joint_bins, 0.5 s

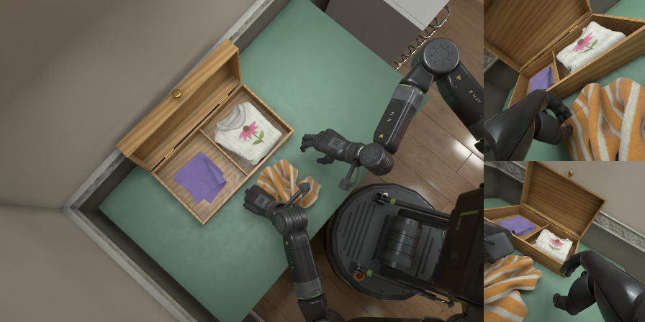R joints 98 38 -95 121 41 -88 110, 513 -104 892, 20 15 -97, 93 -34 14, 42, tips 15 18 124, 23 75 125, 6 75 125, -10 40 66, -22 39 60. L joints 75 26 -74 84 45 -66 44, 616 68 795, 0 0 -100, -96 27 0, 9, tips 15 -33 125, 24 -58 126, 6 -57 126, -10 -41 66, -21 -39 60. Torso joints 212. Base. Camera 639 171 2115, 5 -14 -99, -93 -36 0

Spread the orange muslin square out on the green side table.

128 128 128 128 128 128 128 112 128 128 128 128 128 128 128 128 128 128 128 128 128 128 128 127 129 128 129 127 130 128 0 128 125 128 128 134 128 128 134 128 128 128 128 128 128 128 128 128 128 128
